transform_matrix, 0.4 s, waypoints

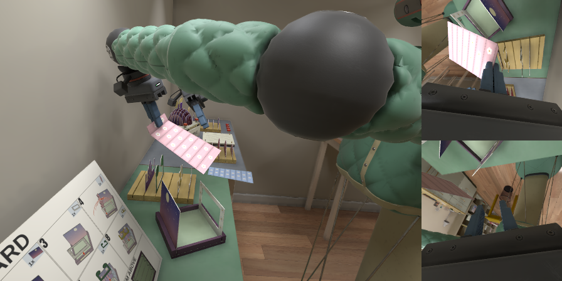R 672 -111 300, -42 55 -72, -26 -84 -48, 30. L 808 18 328, -35 -14 -92, 82 -52 -23, 0. Camera 694 681 519, -6 -94 -33, -100 3 8
right matrix: 0.869 -0.261 -0.421 0.672 0.015 -0.836 0.549 -0.111 -0.495 -0.483 -0.722 0.300; gripper: 0.030
left matrix: 0.452 0.819 -0.353 0.808 0.840 -0.524 -0.142 0.018 -0.301 -0.232 -0.925 0.328; gripper: 0.000

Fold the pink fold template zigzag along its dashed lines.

right matrix: 0.653 -0.635 -0.414 0.692 -0.266 -0.704 0.659 -0.096 -0.709 -0.320 -0.628 0.315
left matrix: 0.023 0.882 -0.470 0.758 0.931 -0.190 -0.311 0.024 -0.364 -0.430 -0.826 0.318
